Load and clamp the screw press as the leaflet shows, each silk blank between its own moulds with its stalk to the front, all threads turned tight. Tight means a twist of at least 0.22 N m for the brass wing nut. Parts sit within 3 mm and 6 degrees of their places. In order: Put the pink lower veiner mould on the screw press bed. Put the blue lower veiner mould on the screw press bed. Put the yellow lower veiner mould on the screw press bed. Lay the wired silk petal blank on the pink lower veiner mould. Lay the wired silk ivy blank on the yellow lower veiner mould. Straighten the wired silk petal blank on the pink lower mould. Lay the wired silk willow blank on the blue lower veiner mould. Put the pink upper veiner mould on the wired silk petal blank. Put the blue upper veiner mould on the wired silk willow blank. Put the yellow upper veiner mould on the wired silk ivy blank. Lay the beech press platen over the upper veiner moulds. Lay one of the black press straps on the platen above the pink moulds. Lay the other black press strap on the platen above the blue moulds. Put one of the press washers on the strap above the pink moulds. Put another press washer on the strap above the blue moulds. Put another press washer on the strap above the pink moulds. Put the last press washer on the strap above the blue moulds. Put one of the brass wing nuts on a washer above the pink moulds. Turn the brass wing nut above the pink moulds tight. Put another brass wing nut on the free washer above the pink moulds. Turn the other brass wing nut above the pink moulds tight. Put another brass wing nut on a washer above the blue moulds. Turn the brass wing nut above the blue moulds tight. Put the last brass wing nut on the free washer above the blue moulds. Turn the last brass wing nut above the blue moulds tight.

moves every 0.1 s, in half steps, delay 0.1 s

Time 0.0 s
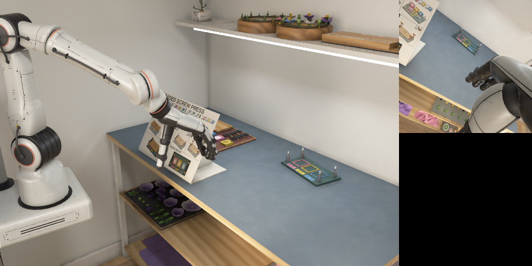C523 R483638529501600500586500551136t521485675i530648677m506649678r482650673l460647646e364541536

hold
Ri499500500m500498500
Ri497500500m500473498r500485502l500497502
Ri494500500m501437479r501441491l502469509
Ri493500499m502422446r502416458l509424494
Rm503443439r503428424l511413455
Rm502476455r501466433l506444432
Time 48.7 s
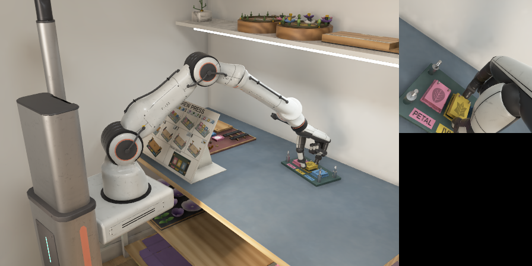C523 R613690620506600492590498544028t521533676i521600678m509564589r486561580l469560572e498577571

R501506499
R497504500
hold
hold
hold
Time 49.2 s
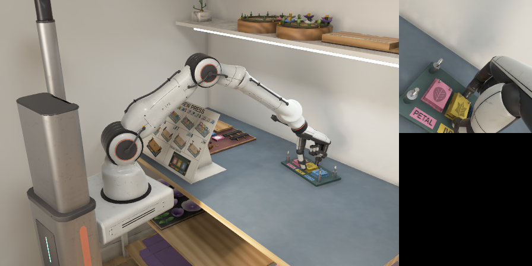C523 R613691620506600492590498544028t521533676i521600678m509564589r486561580l469560572e499578571

R499496499
R499492499
R499492499501502499500
hold
R499498499500502500500
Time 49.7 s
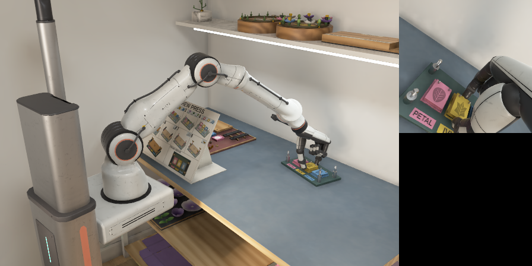C523 R613691620506600493590498543028t521533676i521600678m509564589r486561580l469560572e498577571

R499500499
R499502499
R499502499
hold
hold
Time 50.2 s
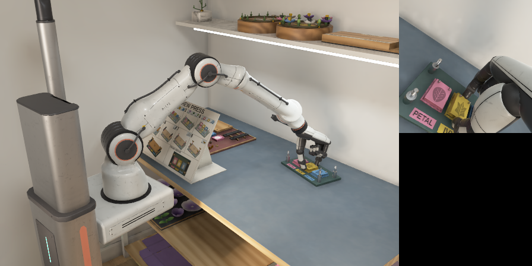C523 R613691620505600492590498543028t521533676i521600678m509564589r486561580l469560572e499578571

Rt500505499i501495499
Rt500502500i500498500
Rt500499500i500501500
Rt500498500i500501500
Rt500498500i500502500
Rt500498500i500502500
hold
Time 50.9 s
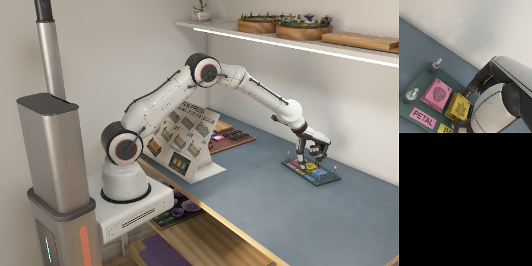C523 R613692620505600492590498543031t521531677i521602678m509564589r486561580l469560572e499578571

Rt500498500m500498505r500498503l500499502
Rm500499508r500499505l501497507
R499492499t501499500m500500510r500496507l500498505
R499484499i500501500m500500509r500498508l501496505
R497474500m500499507r500499507l501498504
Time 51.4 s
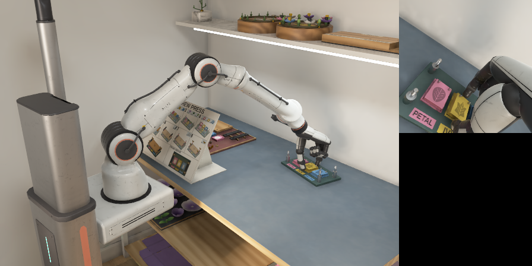C523 R613691620506600492590498543033t521529677i521603678m509563598r486558586l469557578e499578571

R497470500m500500503r500500506l501498504
R499478499m500500503r500500503
R499490499r500500502l501500502
Rl501501502
Rm500499502
Rl500501502
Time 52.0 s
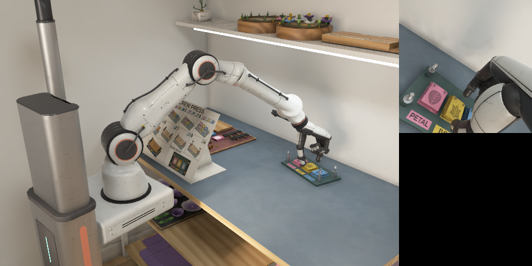C523 R613686620506600492590498543033t521529677i521605678m509562605r486557594l470555584e497575570

hold
R500500500
R499506501497498497500
R497514503
R497518503
R499516501499500499500
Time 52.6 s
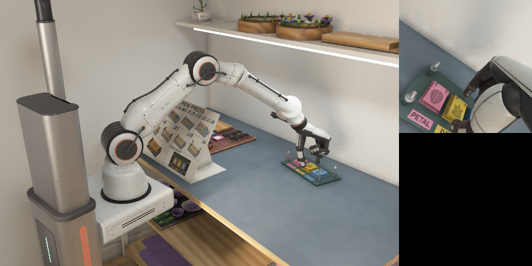C523 R613689620507599491590498543033t521529677i521605678m509561606r486557594l470556585e498577571

R499512499
R499508499
R499504499
hold
hold
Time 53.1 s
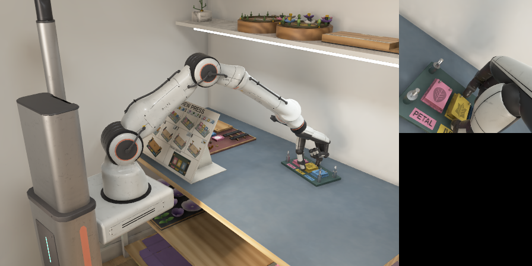C523 R614692620507599491590498543033t521529677i521605678m509561606r486557594l470556585e498578571

hold
Rt500505500i500495500
hold
Ri500495500
Rt500499500i500495500
Rt500502500i500497500m500500499l500500499
Rt500506499i500494499m500500496r500500497l500500497
Rt501509498i501494498m500499495r500500496l501500496
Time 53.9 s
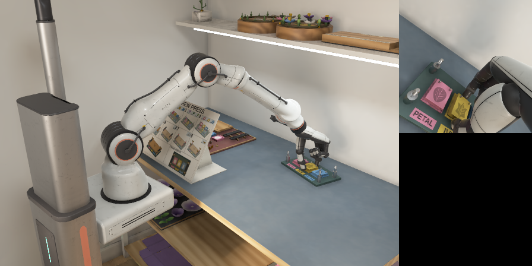C523 R614692620507599491590498543028t521531677i521600678m509561604r486557593l470556584e498578571

Rt501510498i501492498m500500495r500500496l501501496
Rm500500495r500500496l501501496
Rm500500495r500500496l501501496
Rt500508499m500500496r500501496
Rm500500496r500501496l500501497
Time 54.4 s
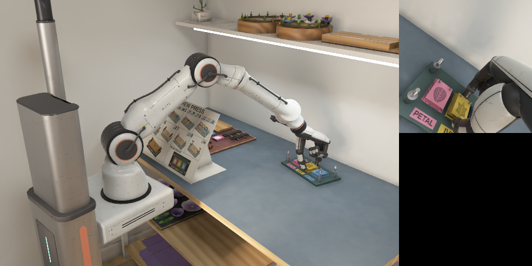C523 R614692620507599491590498543026t522533676i522599678m509561596r486557586l470557578e498578571

Rm500500496r500501496l500501497
Rm500500496r499501496l500501497
Rm500501497r499501497l500501497
hold
R497492500m500502498r500502498l500501498
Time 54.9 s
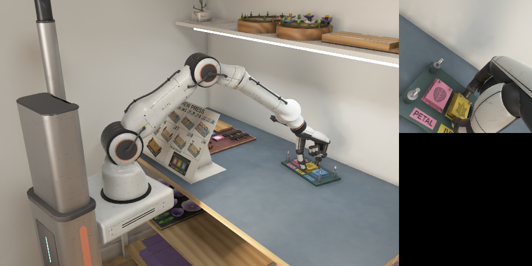C523 R614692620507599491590498543027t522533677i522599678m509562591r486558581l469559574e498578571

R497482500
R497480500496500499500
R496488501490500496500
R496494504487500493500
R497496503489500494500
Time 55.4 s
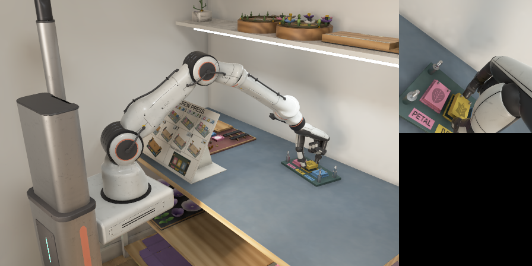C523 R613689620510598485590498544028t521533677i522599678m509564589r486560580l469559572e497576573

R499496501493500496500
hold
hold
R497500497500502500500
R496504499
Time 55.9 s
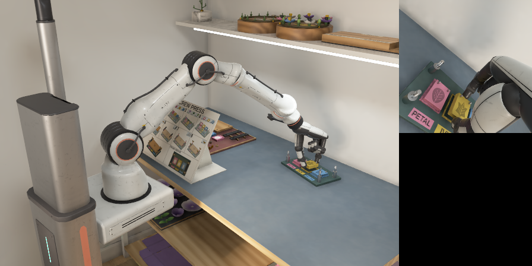C523 R613689621511598482590498543028t521533677i522599678m509564589r486560580l469559572e496577574

R494506500
R496506499
R500508497
R503508497
R501506499
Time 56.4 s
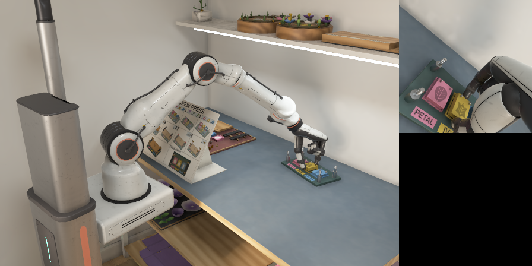C523 R613691620511598482590498543028t521533677i522599678m509564589r486560580l469559572e497577574

R497502500
R496500499
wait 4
R499500499
hold
hold
Rt500504499i500496499
Rt500499500i500499500
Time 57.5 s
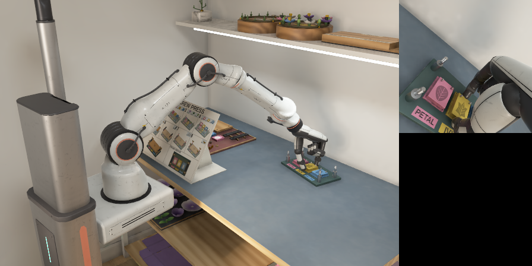C523 R613692620511598482590498543027t521533676i522600678m509564589r486560580l469559572e497578574

Ri500501500
Rt500498500i500501500
R497500497t500497500i500502500
hold
Rt500496501
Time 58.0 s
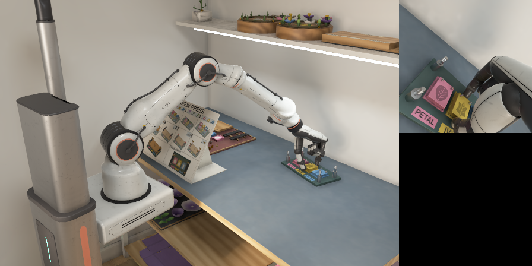C523 R613692620511598482590498543029t521533676i521603678m509564589r486560580l469559572e497578574

R499500499t500495501
R499496499t500494501
R499492499
R499480499t500495500
R497470500t500501500
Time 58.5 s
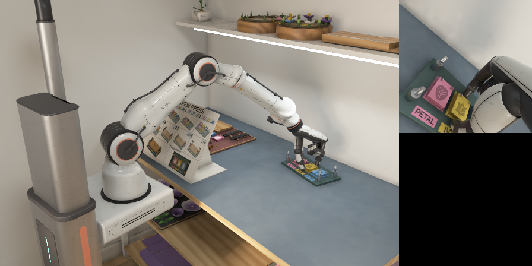C523 R613691620511598482590498543035t521527677i521603678m509564589r486560580l469559572e497577574

R497470500m500499506r500497504l500499502
Rm500499508r500498509l500497508
R500494500i500501500m500500508r500500507l500498506
Rm500500509r500499504l501497505
Rm500499508r500500503l502498504
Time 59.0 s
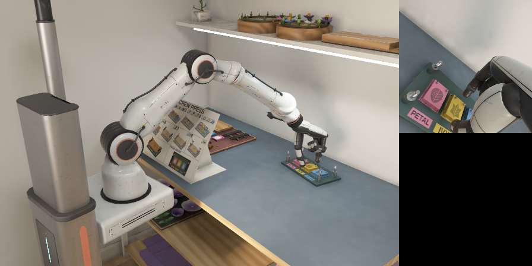C523 R613687620511598482590498543033t521529677i521603678m509563597r486558587l469557578e496576574

Rm500500503l501498504
Rm499500503r500500503
Rr500500503l500500502
R499494499t500504500i500497500r500499503l500501502
R499480499t500509500i500491500m500500501
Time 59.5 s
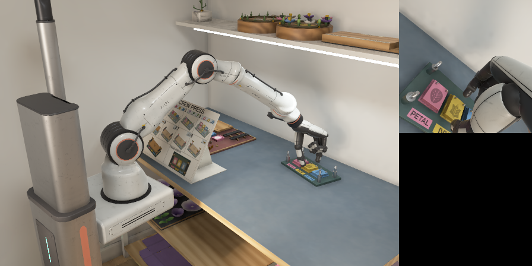C523 R613687620511598482590498543033t521529677i521605678m509562605r486558592l470554583e496576574

R497462500500502500500t500513500i500488500
R494436500501506501500t500512500i500488500
R492416503501510501500t500511500i501487500
R480404509501512501500t500503499i500495499
R465406519503514503500t501515495i502484495m500500497r500501497l501501498
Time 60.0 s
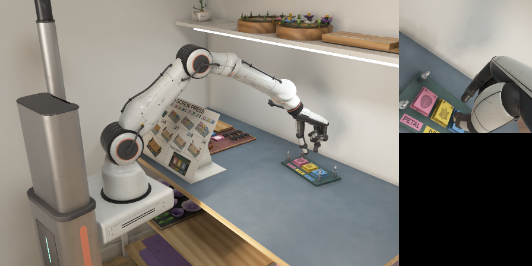C523 R611669621509598482593498537008t521546677i522587678m509562605r486557593l469555584e490569572

R441426532503516503500t500503500i500497500m500500501r500500501l501500500
R421452540503518503500t501508498i501492498m500500499r500500499l501500499
R409478548503520503500t502515495i503485495m500500496r499500497l500500497
R406492550503520503500t500497501i500503501m500500501r500500501l500500501
R404500549503520503500t500505499i500496499m500500499r499500500l500500499
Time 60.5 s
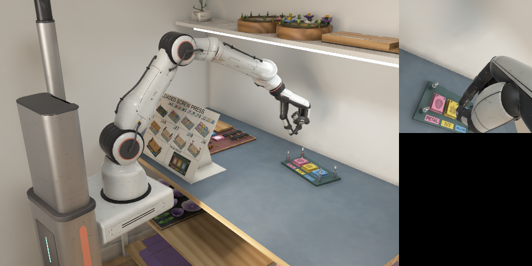C523 R590658632505599486598497520000t523557673i524575675m509562602r486557591l470556582e476559574

R404500549504522501500t499492503i498509503m500500503r500500503l500500503
R404498549506522503500
R403498550504522504500m500500502
R404500549504520504500
R406500548504520501500
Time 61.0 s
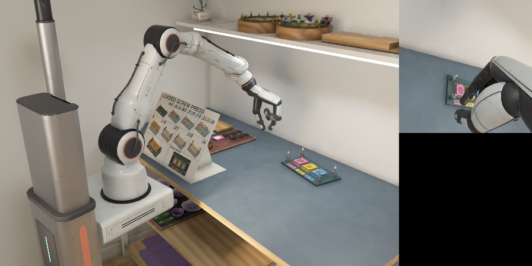C523 R564658647502600491600498500002t522549676i523583678m509562606r486557594l469556585e465555577

R403500548504520501500
R404500549503520503500
R406500548503518503500
R406500548504516501500
R404500549504516501500
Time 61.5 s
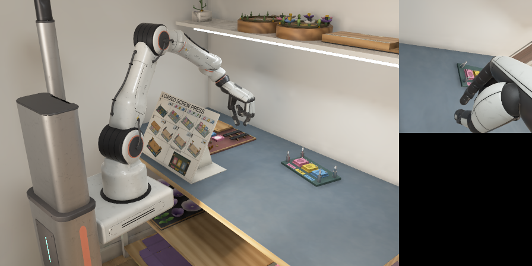C523 R541658659501600494598498483002t522549676i523583678m509562606r486557594l469556585e457554581

R406500548503514503500
R418500540503512503500
R432500532503510503500
R462502519
R487500504
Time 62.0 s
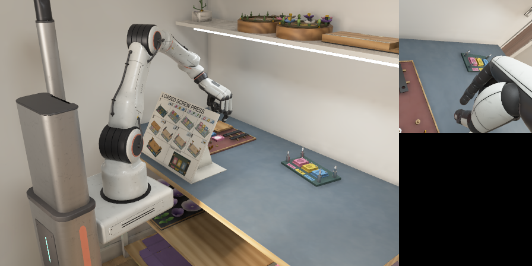C523 R519658671501600497596498471002t522549676i523583678m509562606r486557594l469556585e450556588

hold
R500498497
B500501500
B500508495
B500520485
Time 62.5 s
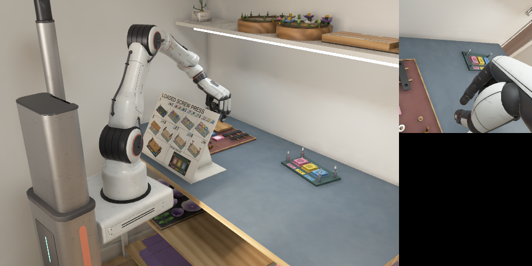C523 R519658671500600497596499471002t522549676i523583678m509562606r486557594l469556585e450556589

B501534475
B502546467
B503554461
B503558457
B502558457
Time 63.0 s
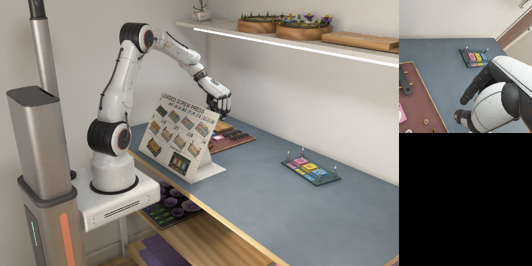C523 R519658677500600497591499459002t522549676i523583678m509562606r486557594l469556585e440556604

B502555460
B502547465
B502537472
B501525481
B500511492
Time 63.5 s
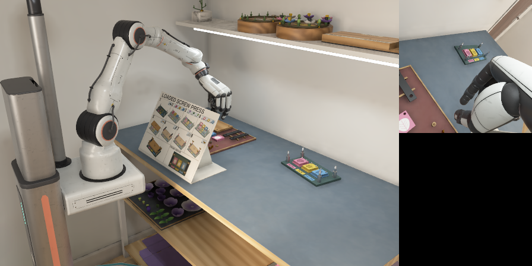C523 R520658682499600497585499448002t522549676i523583678m509562606r486557594l469556585e433556618

hold
hold
hold
hold
R486498508500504500500
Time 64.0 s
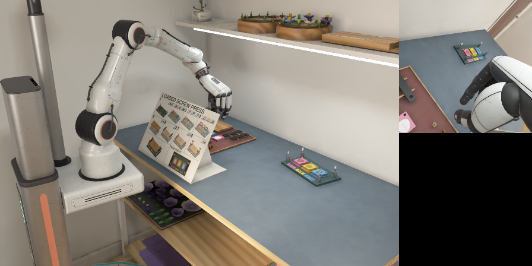C523 R520658681499600497585499448002t522549676i523583678m509562606r486557594l469556585e433556619

R471498518503510499500
R455502534504514498500
R445510549504518498500
R438528557504520498500
R436542560504520498500
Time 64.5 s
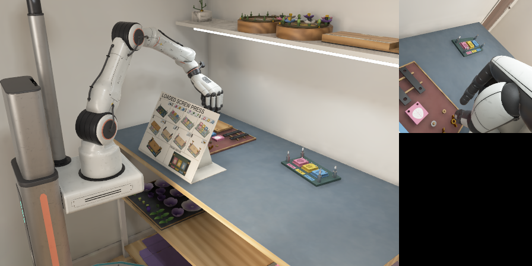C523 R508661693502600500577499436002t522549676i523583678m509562606r486557594l469556585e430559626

R434546564504518498500
R435544566504518498500
R436542565505518498500
R436542565505518498500
R433540565505518498500
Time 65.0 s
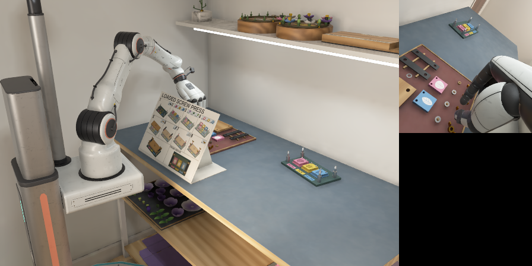C523 R491673712506600503564499423002t522549676i523583678m509562606r486557594l469556585e427572642

R431538564505516498500
R431538560504514498500
R434540555504512498500
R441538543504510500500
R453530531504506500500
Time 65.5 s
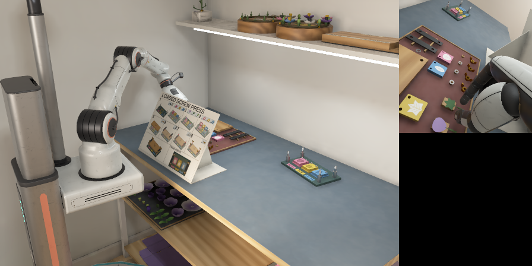C523 R473684728509600504553499415002t522549676i523583678m509562606r486557594l469556585e422588656

R467522518
R479516509502500501500
R492508502
R498502499502500501500
R499500497
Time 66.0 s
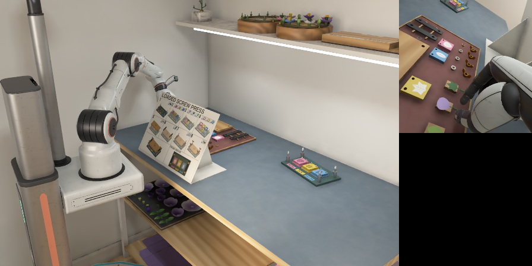C523 R468689731509599505551499414002t522549676i523583678m509562606r486557594l469556585e420592658

hold
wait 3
R502496497
R503496495
hold
hold
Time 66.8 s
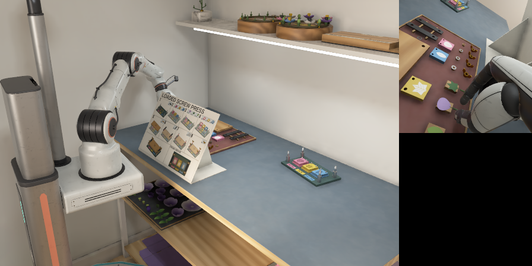C523 R468689731509599505551500414002t522549676i523583678m509562606r486557594l469556585e420591658

hold
R500504500
R502514501
R503518499500502500500
R501516498
R501510498
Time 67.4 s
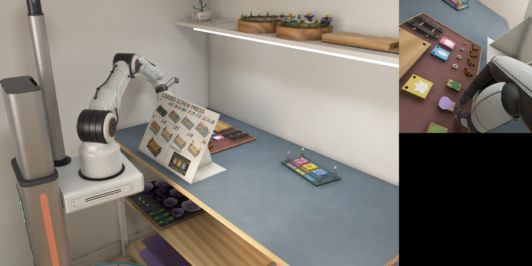C523 R468692731509599505551500414002t522549676i523583678m509562606r486557594l469556585e420594659

R499508497
hold
hold
hold
hold
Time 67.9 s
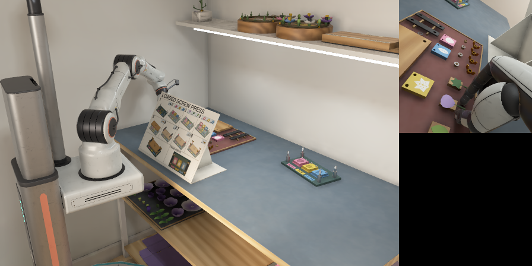C523 R468694731509599505551500414002t522549676i523583678m509562606r486557594l469556585e420595659

Rt500503500i500499500
Rt500505500i500497500
hold
Rt500504500i500497500
Rt499504500i500497500
Ri500497500
Rt500504500i501496500
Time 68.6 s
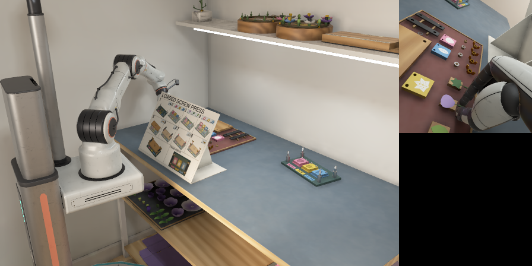C523 R468694731509599505551500414000t521556677i523580678m509562606r486557594l469556585e420595659

Rt500501500i500499500
Rt501505498i501496498m500500498r500500498l501500498
Rt501508497i501492497m500499495r500500496l501501496
Rt501509497i501491497r500500496
R499492497m500500495r500500496l501501496
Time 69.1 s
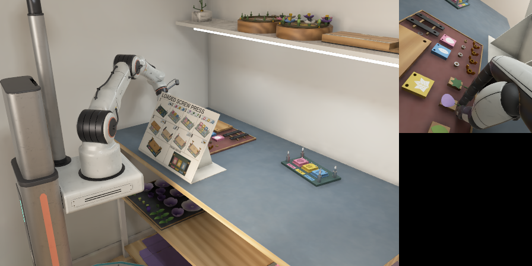C523 R468694731509599505551500414000t521557676i523578678m509562604r486557592l470556583e420595659

R499486497m500500495r500500496l501501497
R499480497t501509497r500501496l501501497
R499478497m500500496r500501496l500501497
R499482497m500500496r500501496l500501497
hold
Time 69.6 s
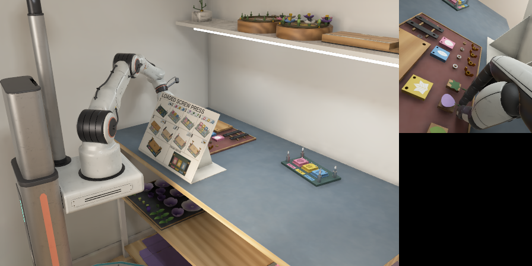C523 R468690731509599505551500414000t521557676i523578678m509562596r486558585l470558577e420593658

Rm500500496r500501496l500501497
hold
Rm500501496r499501497l500501497
hold
R501496498m500502498r499502499
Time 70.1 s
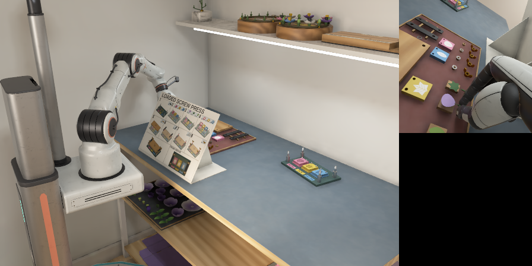C523 R468690731509599505551500414000t521557676i523578678m509562591r486559581l469559573e420593658

R510486494
R523476488
R546474476500502500500
R565480463500504500500
R582484452502506501500
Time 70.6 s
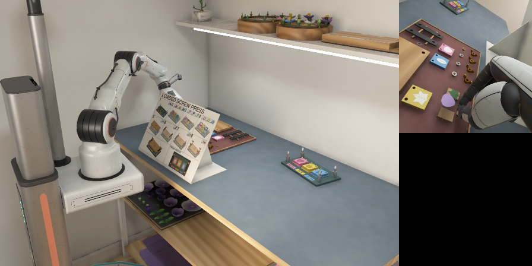C523 R476685728509599505550500413000t521557676i523578678m509564589r486560580l469560572e425589655

R587486448502506501500
R589488445501506498500
R588490442
R585490440501504498500
R584490437501506498500
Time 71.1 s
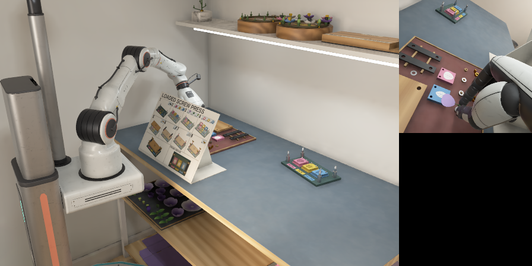C523 R498683715509599506546501411000t521557676i523578678m509564589r486560580l469560572e433584649

R584490437
R583492435501504498500
R580490435501504498500
R581490434
R581490434501504498500
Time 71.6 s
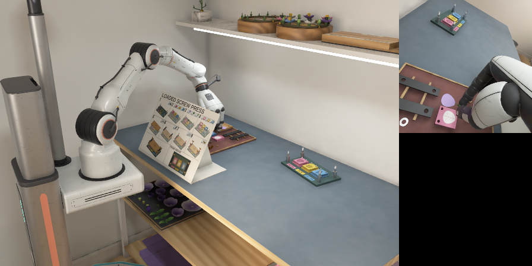C523 R521681698509599507543502410000t521558676i523578678m509564589r486560580l469560572e443580641

R580490433
R578488432501502498500
R577488429
R576488431501502498500
R577490429
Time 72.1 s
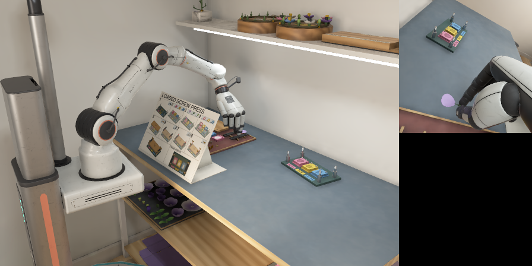C523 R545679678509599508541503409000t521558676i523578678m509564589r486560580l469560572e455578631

R577490429501502498500
R575490430
R576490428502502497500
R575492430
R576492428
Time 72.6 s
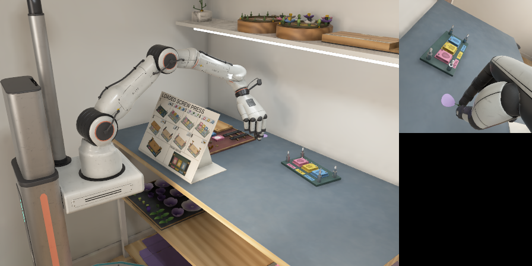C523 R567676658510599509539504408000t521558676i523578678m509564589r486560580l469560572e464581623

R575494430501502498500
R576492426
R571494428501504498500
R570498429
R565508434500504496500
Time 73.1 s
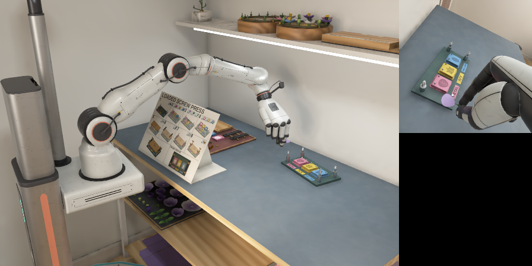C523 R586675641510599509538505407000t521558676i523578678m509564589r486560580l469560572e473588617

R550526448500504496500
R532540468
R516540484
R502528497
R497512501
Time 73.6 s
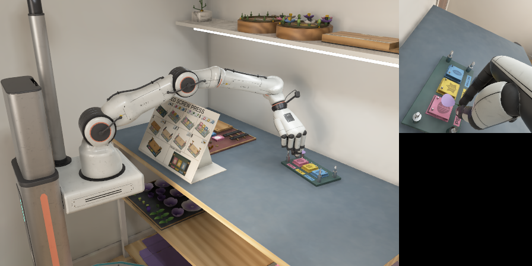C523 R598683628511599510535505407000t521558676i523578678m509564589r486560580l469560572e481599612

R497504501
R497500501
hold
hold
hold
